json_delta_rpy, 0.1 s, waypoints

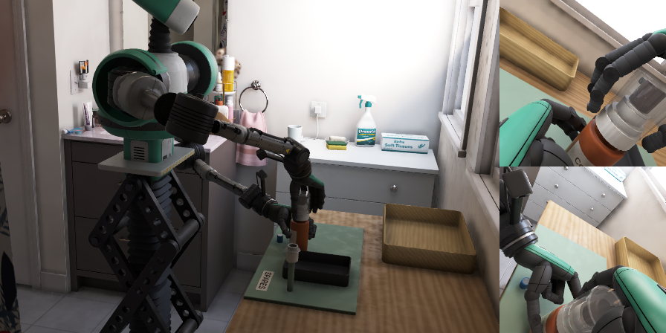R 441 -45 983, 0 -1 -100, 25 97 -1, 57, tips 15 11 124, 22 83 126, 4 82 125, -12 84 122, -28 86 109. L 441 -39 913, 40 -86 -33, -91 -42 0, 45, tips 15 -15 125, 24 -74 125, 6 -75 125, -10 -43 56, -22 -42 51. Base. Camera 657 -1541 1529, -23 94 -27, 97 25 4

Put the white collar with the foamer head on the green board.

{"right": {"position": {"x": 0.8, "y": 0.3, "z": 0.2}, "rotation": {"roll": 0.0, "pitch": 0.0, "yaw": -15.0}, "thumb": {"thumb_x": 0.1, "thumb_y": 0.1, "thumb_z": 0.0}, "index": {"index_x": 0.0, "index_y": -0.2, "index_z": 0.0}, "middle": {"middle_x": 0.0, "middle_y": 0.1, "middle_z": 0.0}, "ring": {"ring_x": 0.0, "ring_y": 0.2, "ring_z": 0.0}, "little": {"little_x": -0.3, "little_y": 0.0, "little_z": -0.2}}, "left": {"position": {"x": 0.2, "y": 0.1, "z": -1.7}, "rotation": {"roll": -0.4, "pitch": 0.4, "yaw": 0.0}, "grip": 0.30, "thumb": {"thumb_x": 2.6, "thumb_y": -44.2, "thumb_z": -14.3}, "index": {"index_x": -3.0, "index_y": 22.8, "index_z": -6.3}, "middle": {"middle_x": 0.1, "middle_y": 19.8, "middle_z": -6.2}, "ring": {"ring_x": -0.4, "ring_y": 0.4, "ring_z": -0.5}, "little": {"little_x": 0.7, "little_y": 0.7, "little_z": 0.8}}, "base": {"forward": 0.6, "left": -0.3, "turn_left": 0.0}}
